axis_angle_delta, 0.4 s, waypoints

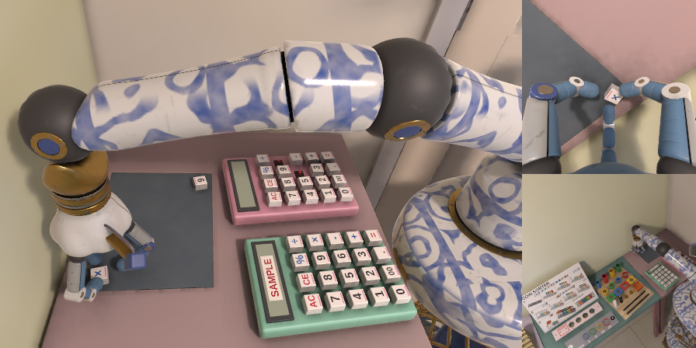R 689 57 17, -1 0 -100, 98 22 -1, 31, tips 0 -23 133, 21 12 133, -21 12 133. Base. Camera 561 385 505, -16 -73 -67, -99 11 11

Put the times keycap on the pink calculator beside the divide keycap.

position: 0.0 0.0 -0.4; rotation: -0.34 -0.94 0.03 0.1; gripper: 3.0; thumb: 0.0 0.2 0.0; index: -0.1 0.0 0.0; middle: 0.1 -0.1 0.0
base: 0.0 0.0 0.0
